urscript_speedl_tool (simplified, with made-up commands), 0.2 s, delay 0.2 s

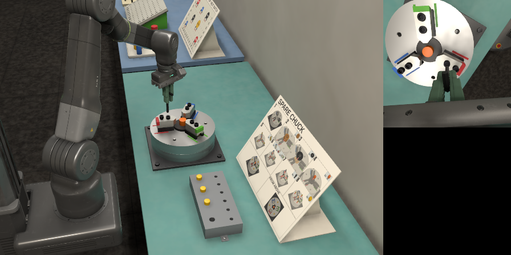R -89 823 1323, 0 100 0, -72 0 -69, 8. Base. Camera 1051, 0 59 81, 100 0 0

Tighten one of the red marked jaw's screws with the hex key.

speedl(in_tool([-0.019, 0.007, -0.010, 0.00, 0.00, -1.78]), a=5)
rq_move(255)
set_base([0.000, 0.000, 0.00])
